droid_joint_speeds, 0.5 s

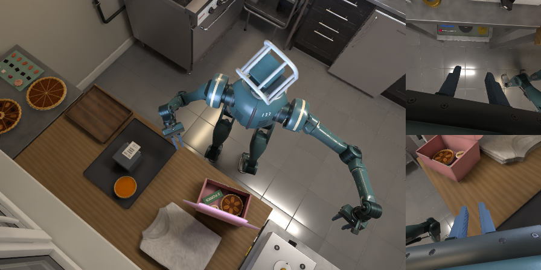R joints -7 37 39 133 -94 94 -26, 359 -311 141, 56 56 -61, 71 -71 -1, 20. L joints 64 74 -38 71 -97 100 -33, 466 562 172, 24 -12 -96, -45 -89 0, 46. Torso joints 368. Base. Camera 796 -71 1492, -37 -10 -92, -34 94 4

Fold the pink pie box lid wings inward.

[0.00, 0.00, 0.00, 0.00, 0.00, 0.00, 0.00, 0.81, 0.00, 0.00, 0.00, 0.00, 0.00, 0.00, 0.00, 0.58, 0.000, 0.001, 0.014, 0.009]
